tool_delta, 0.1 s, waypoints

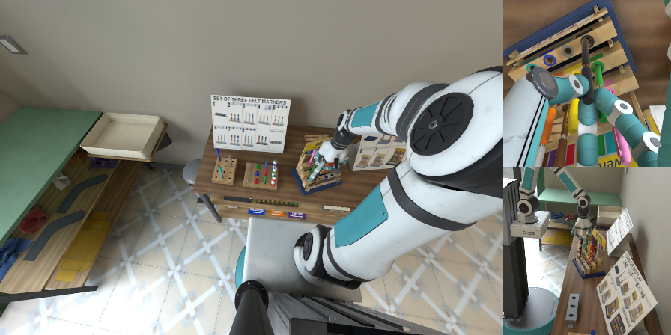R 313 634 390, 0 100 0, -44 0 90, 7, tips 0 -11 146, 89 -29 145, 7 9 147, -6 10 146, -89 -29 145. Base. Camera 844, 0 86 51, 100 0 0

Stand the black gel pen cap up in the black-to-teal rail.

R501500508500500500493t500509495i500500500m494493495r506493496l500500500 B500500500
